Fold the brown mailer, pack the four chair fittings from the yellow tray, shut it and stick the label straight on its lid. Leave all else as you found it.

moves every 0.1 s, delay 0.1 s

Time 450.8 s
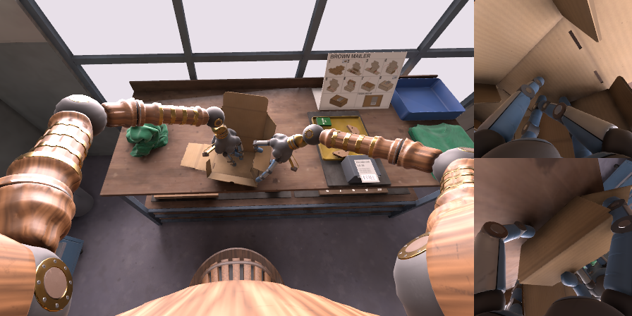C559 R528713382432572510428431509075t500440676i625498671m500534632r379506674e639612309 L496719385524597496404525509000t500472660i534494690m499463690r462496687e401600342 E498559

Ri516500489r490500494 Lr497505502
Rt500504499i510501493r492500495 Li487502496r498505503
Rt500503499r497500498 Li490503497r497504503
Rt500504497i500501500r504500503 Li492504497r494504504
Ri496501502r512500507 Li496503498r486505504
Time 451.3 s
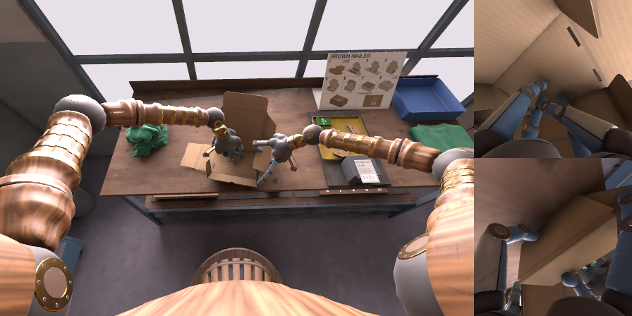C559 R527713382432572510428431508066t500448674i642498659m500535631r369506668e639612308 L496719386525597500404525509000t500472660i523494686m499463690r470496687e400600341 E498559

Li504502502r489505504
Li508499503r490505503
Li509499503r491505503
Ri501499499r494500497 Li508499502r490505503
Ri502499499r491500495 Li510499503r491506503
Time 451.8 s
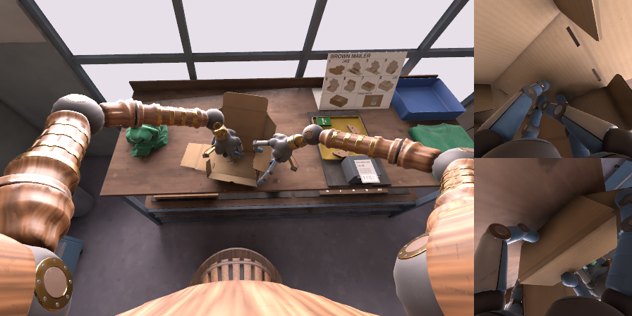C559 R528713381432572510428431508065t500450672i638499661m500534631r380506674e639612308 L496719386525597501404525509000t500472660i521496686m499463690r471496688e399599341 E498559

Ri503499498r489501494 Li511499503r488506503
R500500498500499500500i503499498r492501495 Li511499503
R505500495499496500500i502500499r498501498 Li512500504r486506502
R507499492499494500500i500501500r505500502 Li513500504
R506499490499495500500i498501501r511499506 Li514500504r485506502
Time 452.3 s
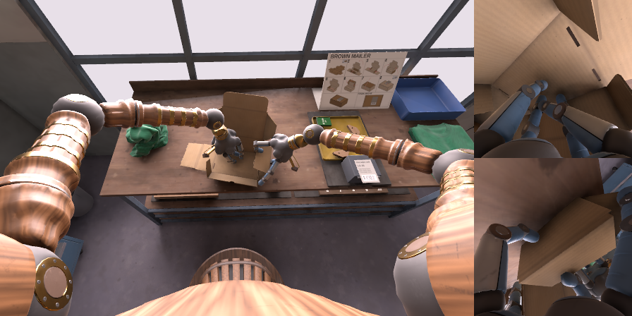C559 R529713380431572507428431505063t500451671i642497659m500534631r369507668e640613306 L496719386525597501404525509000t500472660i523494687m499463690r472496689e399599341 E498559

R503500488500497500500r515498508 Li518501505
R499501486r512498507 Li519501505r484506502
R497501485501499499500r510499506e504495499 Li521501505
R496500485r504501503 Li525501505r483507502
R494501486501501499500r501502501 Li528501505r482507502
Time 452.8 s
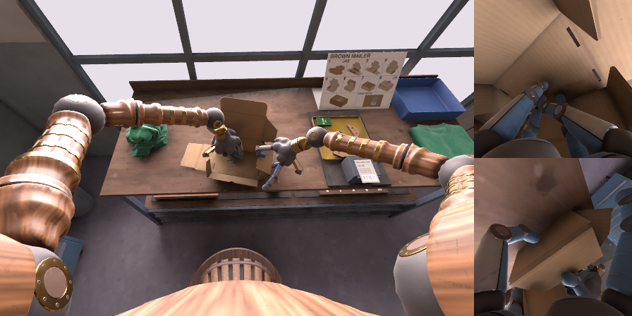C559 R530712373431572505428431502063t500452671i639498661m500534631r380505675e643612304 L496719386525597499404525509000t500472660i522494687m499463690r473496689e400600341 E498559

R492503488502503499500r498502499 Li530501505r481507502
R490504490502506499500r497501498 Li531502505r480507501
R488504494503509500500 Li533502505
R487503497503510500500e498496505 Li532503504r479506501
R491501498502506500500e498500503 Li532504503r484506501
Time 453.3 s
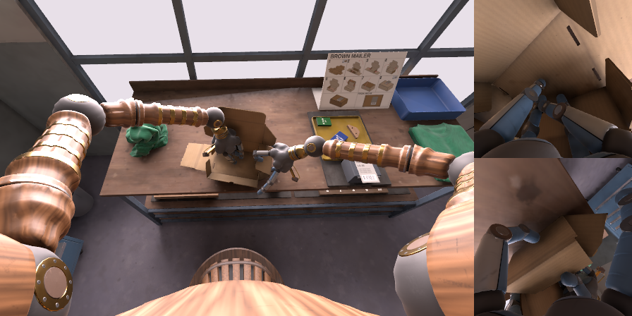C559 R526714370433572517428431507063t500452671i639498661m500534631r371508670e644608304 L496719386525597498404525509000t500472660i528492689m499463690r468497688e400600341 E498559

R494500498501502500500 Li529504504r483505502
R496500498r510497505 Li527505504r485505503
Rr513496507
Ri492502506r512491506 Li528505504r487505504
Ri487502509r515493507 Li529506504
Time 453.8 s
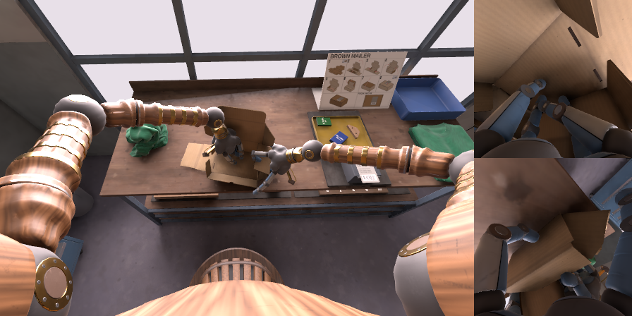C559 R525713370434572520428431508065t500450671i639498661m500534631r373506670e644608304 L496719386525597498404525509000t500472660i528493688m499463690r466498687e400600341 E498559

Ri483501510r518495508 Lr487504504
Ri483500509r518492508 Li529506505r487504504
Ri483500508r518489508 Li530507505
Ri483500508r518488508 Lr487504504
Ri483499508r518490508 Li527508504r488504503
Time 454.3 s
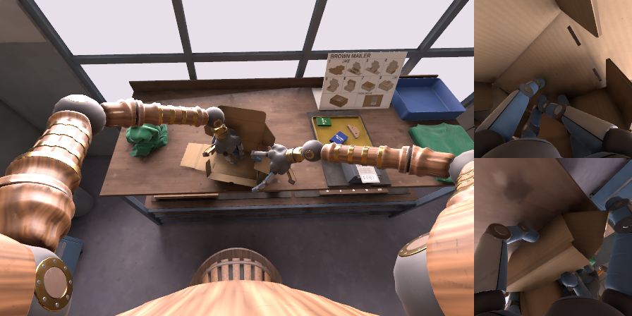C559 R525713370433572520428431507066t500449672i626500669m500534632r376502671e644608305 L496719386525597498404525509000t500472660i531493689m499463690r469497688e400600341 E498559

Li528508503r487503503
Rt500504499i485499507r519493508 Li529508503r488503503
hold
Li527509503
Li528509503r486502503
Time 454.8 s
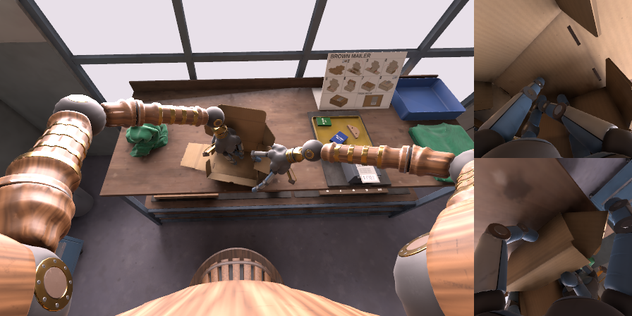C559 R525713370433572520428431507066t500449672i626501670m500534632r376500671e644608305 L496719386525597498404525509000t500472660i533493690m499463690r470498689e400600341 E498559

Li529509503
Li528509502r485502503
R498502500 Li527510502
R498501502 Li524510503
R498501503 Li527510503
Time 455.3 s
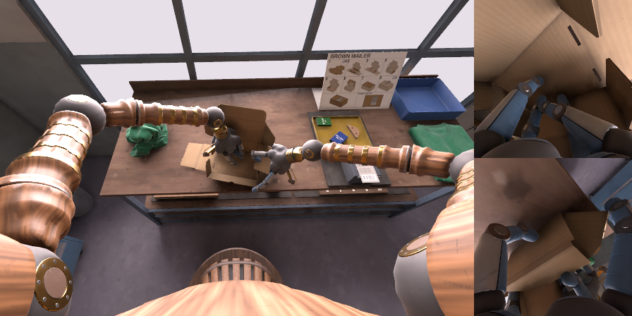C559 R525713370433572519428431507066t500448672i626501670m500534632r377500672e644607305 L496719386525597499404525508000t500472660i535494689m499463690r470498689e400600341 E498559

R499501504 Lr485501503
R499500505499502500500 Li523511503
R499500506 Li522511502
R498499504498501501500t500505499i496501502r511495504 Li520511502
R498498503t500504499i498502501 Li523511502r484500503
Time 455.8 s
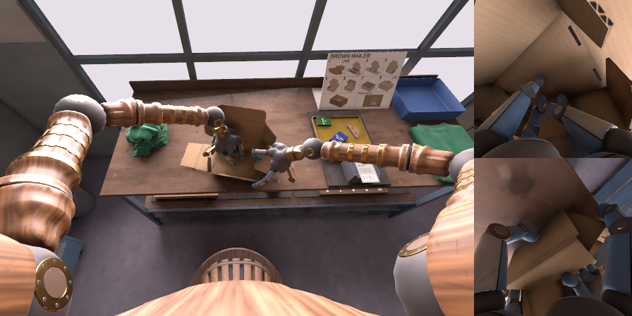C559 R526713372434572520428431509065t500449672i613499676m500534632r389494677e644607305 L496719386525597498404525508000t500472660i535494690m499463690r469498689e400600341 E498559

R498497504i497502501r504498501 Li521511502
R499497505498500500500t500503499i496502501 Li520511502
R499497505497500500500t500502500m500499500 Li521511503r485499503
R499497505497500501500t500501500i498502501r500499500 Li520511503
R500497505497500501500 Li519511503
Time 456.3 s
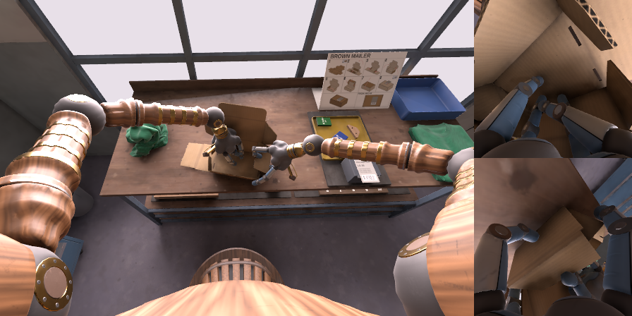C559 R526712374433572516429431512065t500449672i610501676m500534631r392491678e643608306 L496719386525597498404525508000t500472660i535494690m499463690r469497689e400600341 E498559

R501497505496500501500 Li518512502r485499503
hold
Lr484499503
Li520512503r485498502
Li516512503r487498502
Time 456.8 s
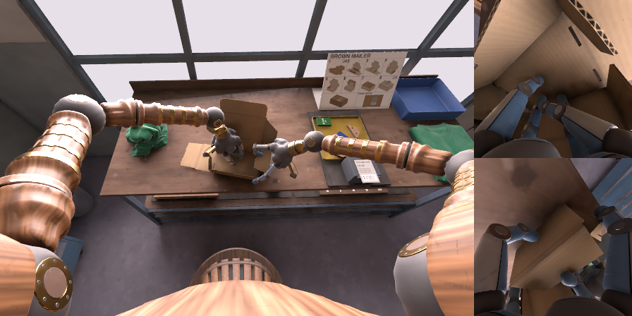C559 R527711375432572514429431514065t500449672i610501677m500533631r391491678e643609305 L496719386525597499404525508000t500472660i535494690m499463690r470497690e400600341 E498559

Ri491499502r506509501 Li519513503r489498502
Ri483499505r513509504 Li516513502r495500501
Ri485499504 Lr486500502
Rt500503499i491500503m500500501r509503503 Li514513502r492500501
Rt500504499i498501501r505501501 Li513513502r491500501
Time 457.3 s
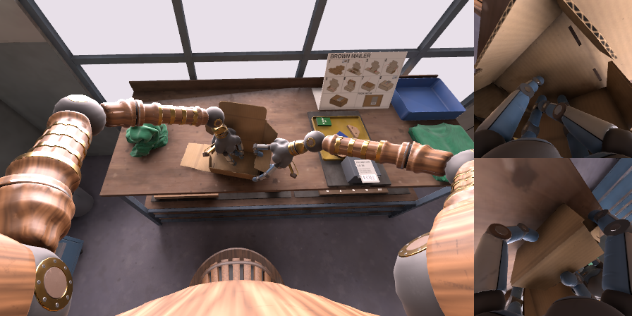C559 R527711375432572514430431515065t500449672i598501680m500533632r400497680e643609305 L496719386525597498404525508000t500472660i535494690m499463690r466496690e400600341 E498559

Ri500502500r504499501 Lr488500502
Rt500502499i501502500r502498500 Li513513502r486500502
Li512513502r488500502
Li512513502r487500502
Li512513502
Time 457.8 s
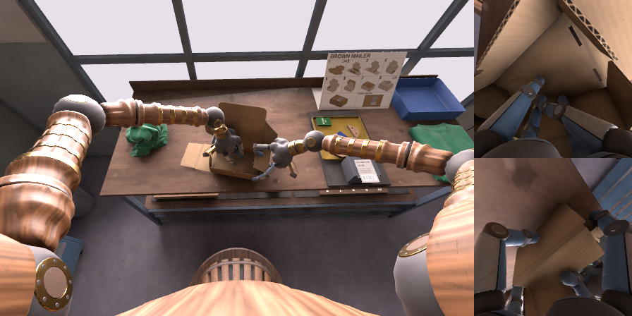C559 R527711375432572514429431514062t500452672i600502680m500533632r401495680e643609306 L496719386525597499404525508000t500472660i534495690m499463690r465496690e400600341 E498559

Lr489501501
Li512513501
hold
Ri495498500r506505500 Li513513502
Ri485498503r517505503 Li511513502r490501502
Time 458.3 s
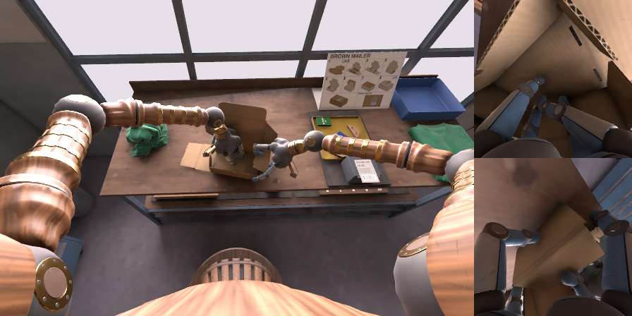C559 R527711375432572514429431514062t500451672i600502680m500533632r401496680e643609306 L496719386525597499404525508000t500472660i534495690m499463690r464496690e400600341 E498559

Li510513502
Rt500502500i489500502r514502503 Lr491501502
Ri494500501 Lr491501502
Rt500503499i497500500r510500502 Li511513501r493501501
Rr510499502 Lr493501501
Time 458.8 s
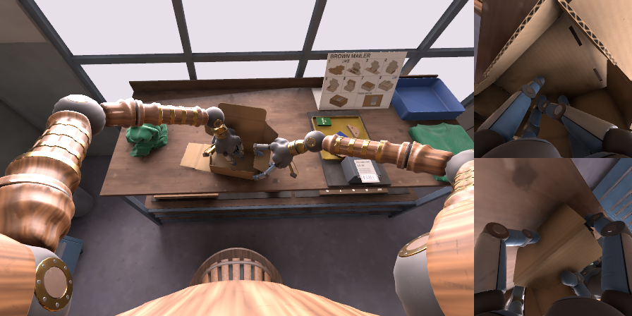C559 R527711375432572514430431515062t500452672i591501682m500533632r407498681e643609305 L496719386525597499404525508000t500472660i534495690m499463690r465496690e399600341 E498559

Li510512501r494501501
R497500499 Li509512501
hold
Lr496501501
Li503512501
Li502512501r497501501
Rt500502506i494499499r504503499 Li501512501
Rt500508506i482499502r517504502 Li506513502r498501501
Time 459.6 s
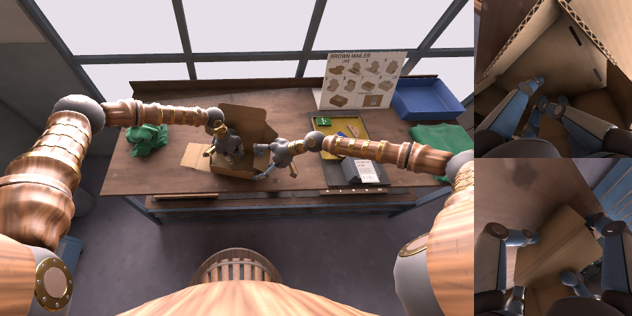C559 R527711375432572515430430515062t500452672i591501681m500533632r407497681e643609305 L496719386525597499404525508000t500472660i535495690m499463690r465496690e399600341 E498559

Rt500508504 Li506513501r497501501
Rt500508500i486499502r519503503 Li505513501r499501500
Ri487499501r517502502 Li503512500r500501500
Li506512501r497501500
Ri486499501r515501501 Lm500504499r505501498
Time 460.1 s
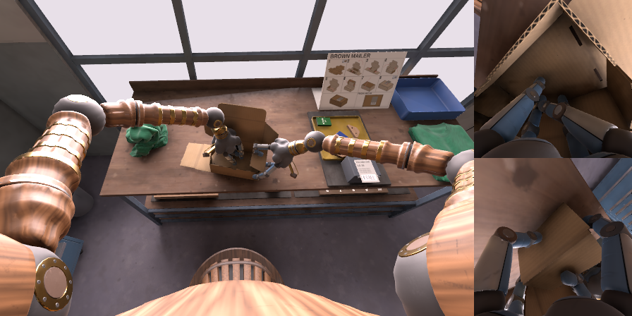C559 R527711375432572515430431515057t500457678i587501682m500533632r411499682e643609305 L496719386525597499404525508000t500472660i532495690m499463690r467496690e399600341 E498559

Li508512501r497501500
Lm500503499r495502500
Lt500499499i509512501r490502501
Li509512501m500502500r489501501
Li510512500r488501501
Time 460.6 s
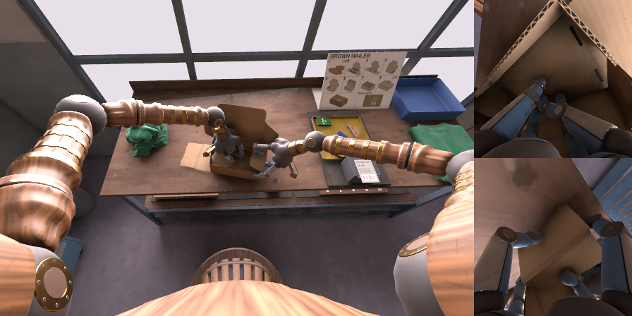C559 R527711375432572515430430515057t500457678i587501682m500533632r411499682e643609305 L496719386525597497404525508000t500472660i531495690m499464690r473497689e400600341 E498559

Lm500502500r487501500
Rt500510501i494499499r505502499 Lm500504499
Rt500511502i485498501r515502501 Lr491502500
Rt500510503i486498501r517502501 Li506511500r484501502
Rt500513500 Li508511501m500502499r492501502
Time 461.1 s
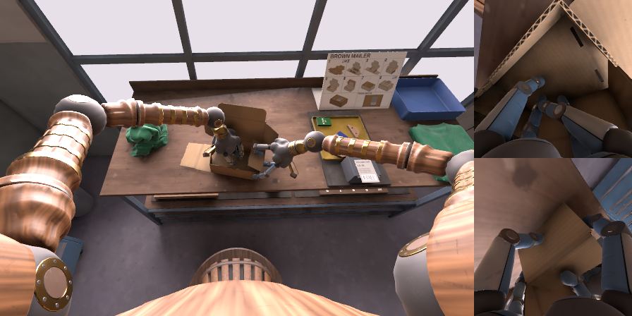C559 R527711375432572514430431515051t500463681i587501681m500533632r409498681e643609305 L496719385525597497404525508000t500472660i533495688m499464690r468496687e400600341 E498559

Rt500515497 Li507511501
Rt500516493r518501502 Li506511502r493502503
Rt500510493 Lm500506499
Li505511503r493502503
Lr485502504
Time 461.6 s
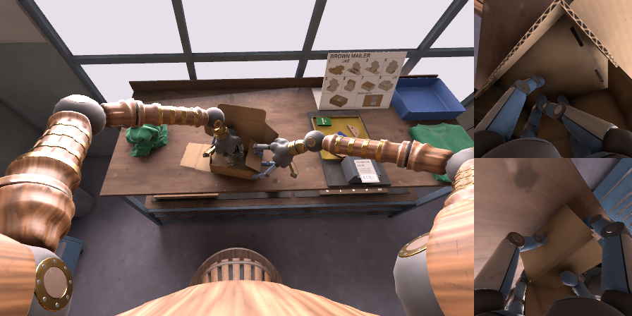C559 R528711375433573514429431515047t500467680i587503682m500533632r410500681e643608306 L496719386525597498404525508000t500472660i534495688m499465690r469496687e399600341 E498559

Rt500497499 Li504511502m500502500r487502504
Rt500495499 Lt500500499i504511502r488502503
Rt500495499 Li501511501m500501500r489502503
Ri486499501r515502501 Li503511501m500503499r491502503
Rt500501500i497499499r504502499 Lt500497498i503511501
